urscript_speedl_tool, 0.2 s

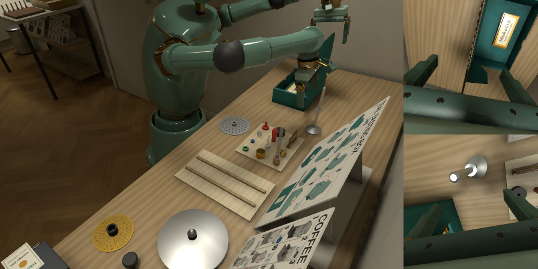R 359 524 840, 19 98 2, -63 14 -77, 110. L 486 407 1061, 13 99 -10, -76 16 63, 110. Base. Camera 666, -4 63 77, 100 6 0

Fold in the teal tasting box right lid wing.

speedl(in_tool([-0.002, 0.001, 0.006, -0.02, -0.02, -0.03]), a=5) # right
rq_move(0) # right
speedl(in_tool([0.001, 0.004, 0.002, 0.00, 0.00, 0.00]), a=5) # left
rq_move(0) # left
set_base([0.000, 0.000, 0.00])
